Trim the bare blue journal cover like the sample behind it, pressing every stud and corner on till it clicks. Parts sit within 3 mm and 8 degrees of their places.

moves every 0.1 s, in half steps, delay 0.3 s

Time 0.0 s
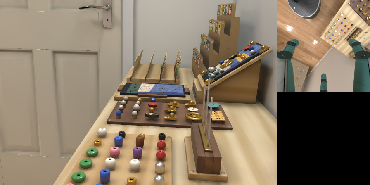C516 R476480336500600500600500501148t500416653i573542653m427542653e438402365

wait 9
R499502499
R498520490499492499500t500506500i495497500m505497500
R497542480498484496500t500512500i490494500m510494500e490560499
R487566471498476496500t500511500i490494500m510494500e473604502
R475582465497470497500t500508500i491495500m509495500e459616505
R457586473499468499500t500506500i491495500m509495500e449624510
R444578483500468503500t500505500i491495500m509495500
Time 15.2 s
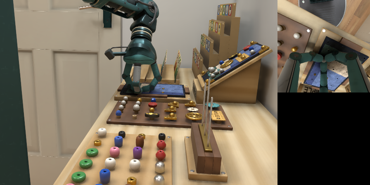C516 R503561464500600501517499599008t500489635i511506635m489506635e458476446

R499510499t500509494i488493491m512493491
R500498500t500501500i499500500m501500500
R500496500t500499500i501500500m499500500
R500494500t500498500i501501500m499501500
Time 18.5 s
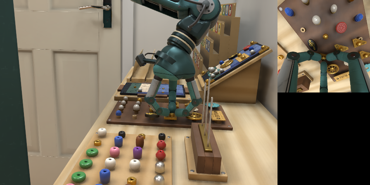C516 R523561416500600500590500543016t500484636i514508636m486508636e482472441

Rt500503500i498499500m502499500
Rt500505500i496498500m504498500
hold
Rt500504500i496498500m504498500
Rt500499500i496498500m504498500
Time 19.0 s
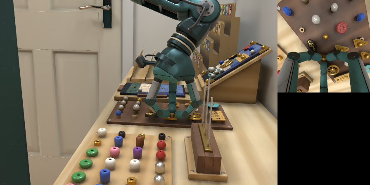C516 R523561416500600500590500543014t500485636i513508636m487508636e483472440

Rt500500499i499499499m501499499
R500502500t500502499i498499498m502499498
Rt500502499
hold
hold
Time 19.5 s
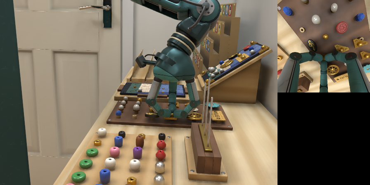C516 R523561416500600500590500543008t500488636i511506637m490506637e483472440

R500496500
R500490500
R500486500i498499499
R500482503500496500500m502499499
R502482513500484500500
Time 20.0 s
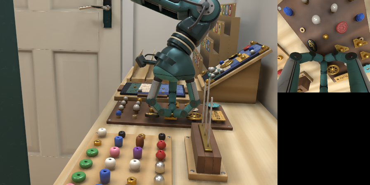C516 R522561416500600500590500543007t500488636i510506636m490506636e482472440

R505484527500470500500
R510484554500454500500
R515484577500440500500
R518488597500434500500
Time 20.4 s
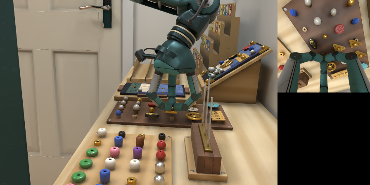C516 R523557417500600500586500550007t500488636i510506636m490506636e480473442

R520492610500436500500
R524494617500438500500
R524498620503438500500
R523500618503440500500
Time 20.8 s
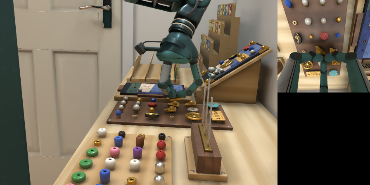C516 R526554435500600500557500582007t500488636i510506636m490506636e474474447

R521502620503440500500
R521504617501438501500
R522506610501436501500
R518508586501442499500
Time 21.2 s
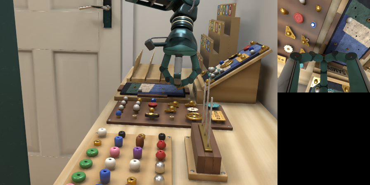C516 R531554460500600499515501599007t500488636i510506636m490506636e476474453

R511508563501454499500
R507508539503470500500
R505506527503482500500
R503506514
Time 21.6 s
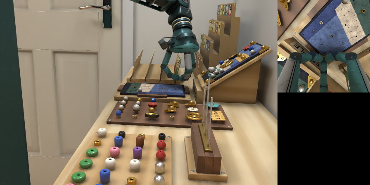C516 R535555481500600499471501596007t500488636i510506636m490506636e480472462

R503504508
R502502504500500500500t500502499
hold
R500500500
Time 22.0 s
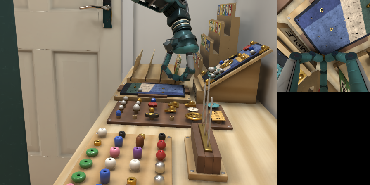C516 R536557487500600500460500591007t500488636i510506636m490506636e482471465

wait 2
R501506499500492500500m502500499
R501510499500486500500
R501510499
R500508500
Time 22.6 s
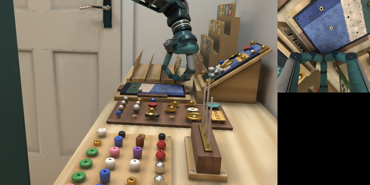C516 R536557487500600500460500591007t500489636i510506636m490506636e482471466

R500508500
R500506500
hold
hold
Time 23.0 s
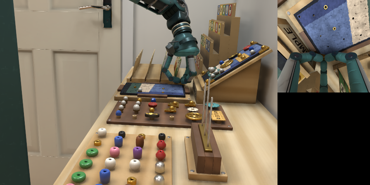C516 R536559487500600500454500589007t500489636i510506636m490506636e483471466

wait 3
R500502500t500506496i492496495m508497495
R499506499t500512491i485492488m515492488
R497510500t500517485i478488479m522488479
R496514499i477488478m522488478
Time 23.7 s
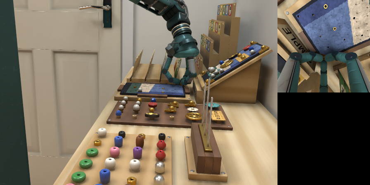C516 R536560487500600500454500589007t500489636i510506636m490506636e483470466

R496522499i477488478
R494528497i477488479m523488479
Rt500517487i477487479m522487479
hold
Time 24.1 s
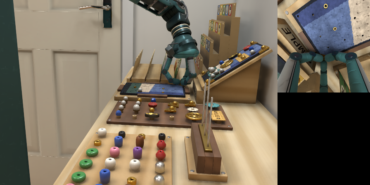C516 R536560487500600500454500589007t500489635i510506636m490506636e483470466

hold
R497510500t500509494i487493491m513493491
R500498500t500500501i499500500m501500500
R500496500t500499500i501500500m499500500
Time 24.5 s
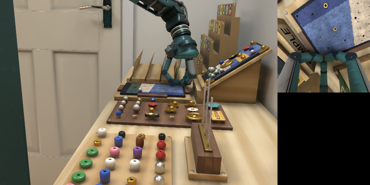C516 R536560487501600500454500589007t500489635i511506635m490506635e484470467

R500494500t500498499
R497488500i501501500m498501500
R497482494t500500499i500500499m499500500
R495478476t500497501i503502500m497502500
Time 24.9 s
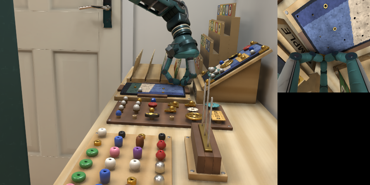C516 R536560487500600500454500589008t500488635i511506636m490506636e483471466

R492478456i503502501m497502501
R486482431500502500500t500497502
R482486411t500498501
R478490401
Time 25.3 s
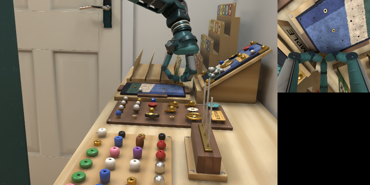C516 R536557485500600500454500589011t500487635i512507635m488507636e480472463

R478494401500502500500
R478498401
R479502403
R479504403499502499500
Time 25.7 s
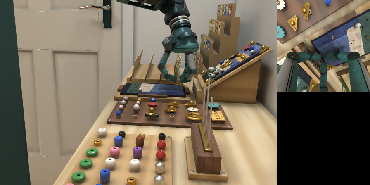C516 R532553467500600501455499589017t500483636i514508636m486508636e469475453

R481506404
R483508417
R486508434497502500500
R490510452
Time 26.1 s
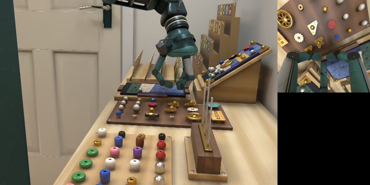C516 R527553446500600501456499590017t500483636i514508636m486508636e458476447

R494510466
R497508483
R497506492
hold
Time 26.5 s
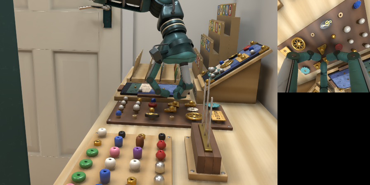C516 R524555431500600501457499590017t500483636i514508636m486508636e454476447

hold
hold
hold
hold
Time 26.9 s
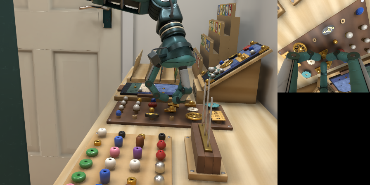C516 R523556429500600500457500590017t500483636i514508636m486508636e454476448

R501510499
R501520499
R500522500
R500518500
R501512501
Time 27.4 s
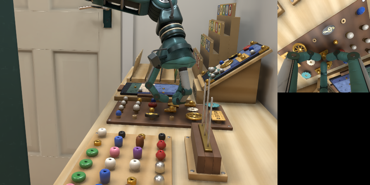C516 R524558429500600500457500590017t500483636i514508636m486508636e455476448

R501508501
hold
hold
Rt500503500i498499500m502499500
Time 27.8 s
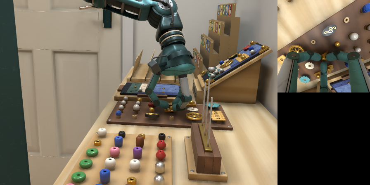C516 R524561429500600500457500590017t500483636i514508636m486508636e456476448

Rt500505500i496498500m504498500
Rt500505500m504497500
Rt500504500i496498500m504497500
Rt500499500i499500500m504497500
Rt500500499i499499499m501499499
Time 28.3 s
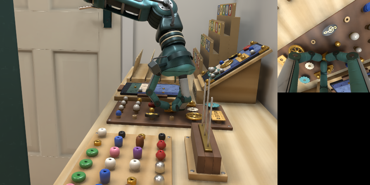C516 R524561429500600500457500590011t500487636i512507636m488507637e457476448

Rt500502498i497498497m502499497
Rt500502499i497498498
hold
Rm502499500
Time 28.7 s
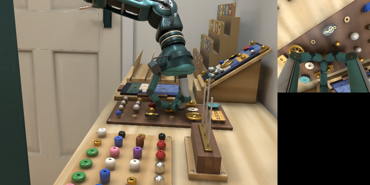C516 R524561429500600500457500590008t500487636i511506637m490506637e456476448

hold
hold
R500496500
R500492500
R501486499
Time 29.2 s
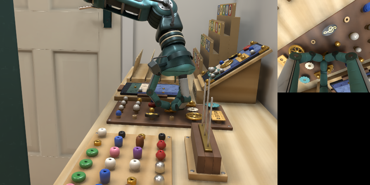C516 R524561429500600500457500590007t500488636i511506636m491505636e456476448

R501482501
R505478515
R511476535
R520478558
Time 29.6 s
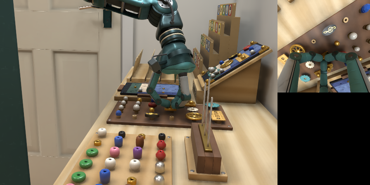C516 R524560429500600500457500590007t500488636i511506636m491505637e456476448

R526484574
R530492581
R529500580
R524506570
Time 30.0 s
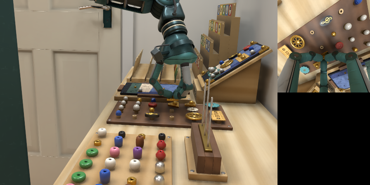C516 R526555436500600500457500590007t500488636i511506636m491505637e456476447

R518508556
R514510541
R509510528
R503508514
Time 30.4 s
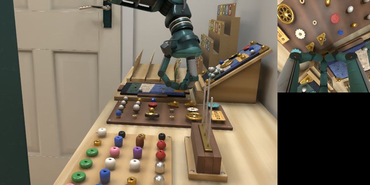C516 R532554452500600499457501590007t500488636i511506636m491505637e465476449

R502506507
hold
R500500500501500499500
hold
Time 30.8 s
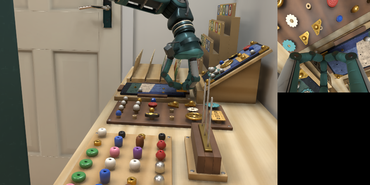C516 R534556459500600500457500590007t500488636i511506636m491505637e469475451

hold
hold
R500506500
R500510500
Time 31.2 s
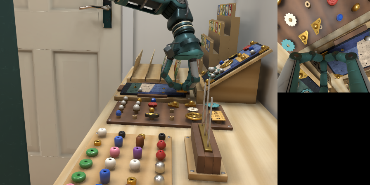C516 R534557459500600500457500590007t500488636i511506636m491505637e469475451

R500510500
R500508500
R500508500
R500506500
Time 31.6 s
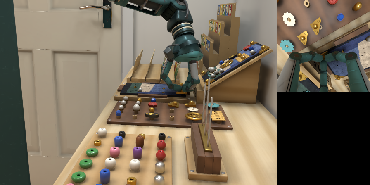C516 R534558459500600500457500590007t500488636i511506636m491505637e470475452

hold
hold
hold
hold
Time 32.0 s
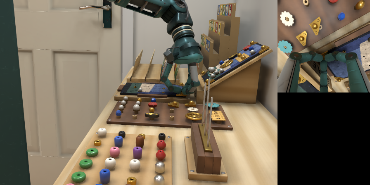C516 R534560459500600500457500590007t500488636i511506636m491505637e470475452

hold
R500502500t500506496i492496494m506496495
R500506500t500512491i484491487m514492488
R499510499t500518486i478487478m521488479
R497514500t500518485i477487477
R496520499
R496526499i477487478
R496528499t500517486m522487478
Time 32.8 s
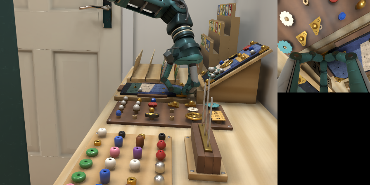C516 R534560459501600500457500590007t500488636i511506636m491505636e471475452

hold
hold
R499510499t500513491i482490485m518490485
R500496500t500505497i493496496m507496496
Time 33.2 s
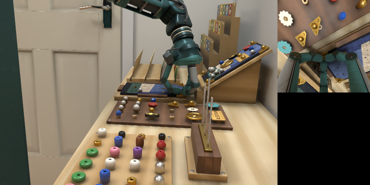C516 R534561459502600500457501590007t500488635i511506635m490506635e471475452

R500494500t500499500i499500500m501500500
R500494500t500498499i501501499m499501499
R500488500500500500500
R497482497500502500500t500501500i499500500m500500499
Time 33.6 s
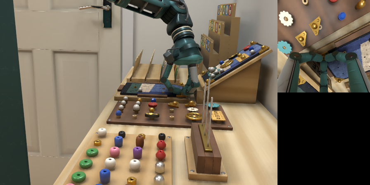C516 R534560459500600500457500590007t500488636i511506636m491505636e471475452

R490478490500514500500t500497501i503502501m496502501
R480478481499528501500m496503501
R482480464500544500500t500497501
R488484449500554500500
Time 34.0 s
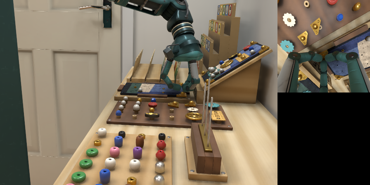C516 R533557459500600500459500591009t500487635i511506636m490506635e470475452

R500492442500560500500t500499501
R514498442500560500500
R523506453499554501500
R526510470499544501500
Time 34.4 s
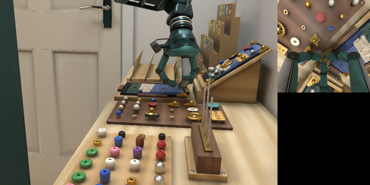C516 R530553450500600500492500600016t500484636i514508636m486508636e468475450

R525512482499530501500
R520510491500518500500
R513508495
R507504498
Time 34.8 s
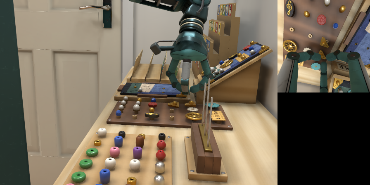C516 R535555441500600500528500596017t500483637i514508636m486508636e477474450

R503502500
hold
hold
hold
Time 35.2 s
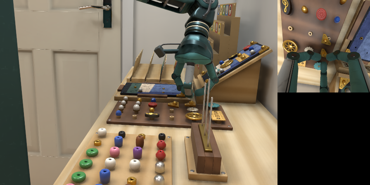C516 R537556440500600500534500594017t500483637i514508636m486508636e483472450

hold
R500510500
R500520500
R500522500
R500518500
R500512500
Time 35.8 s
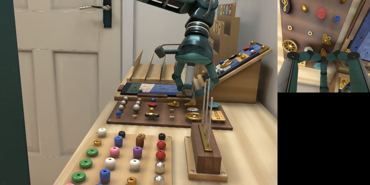C516 R538557440500600500533500594017t500483637i514508636m486508636e483472450

R501508501
hold
hold
hold
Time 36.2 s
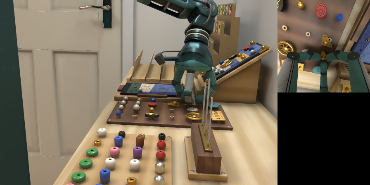C516 R538561440500600500533500594017t500483637i514508636m486508636e486472450

Rt500505500i496498500m504498500
hold
Rt500505500i496498500m504498500
Rt500505500i496498500m504498500
Rt500499500i500500501m504498500
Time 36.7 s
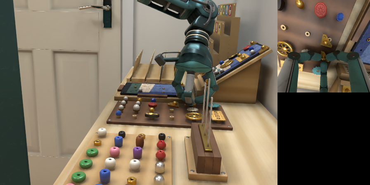C516 R538561441500600500533500594013t500486637i513507636m487507636e486471450

Rt500501499i499499499m501500500
Rt500502498i497498497m502499498
R499502499499500501500t500503498
hold
hold
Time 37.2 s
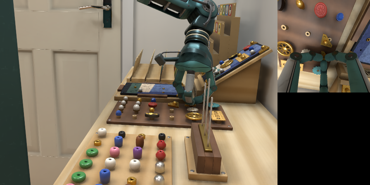C516 R538561441500600500533500594008t500488637i511506637m490506637e486471450

R500496500t500502499
R500492500
R500486500
R499482501500502500500
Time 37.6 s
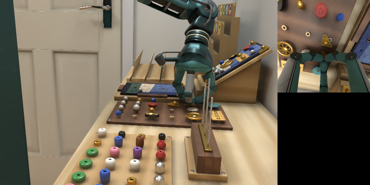C516 R538561440500600500533500594007t500488636i511506636m490506636e486471451

R492482506500514500500
R480482509500532500500
R466484515500550500500
R451486522501562499500
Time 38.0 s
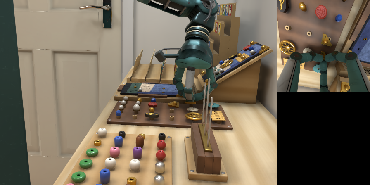C516 R537559440500600500534500594007t500489636i511506636m490506636e485472450

R436488530504566496500
R424490533505566491500
R419494533508564486500
R417498534509564481500
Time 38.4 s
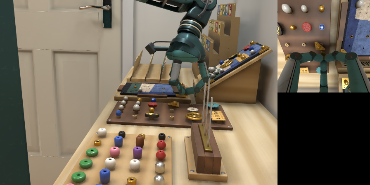C516 R531555444501600500563500578007t500489636i511506636m490506636e481473450

R419500536510568487500
R423502534508568497500m503498498
R430504533507568507500
R438508530505566515500
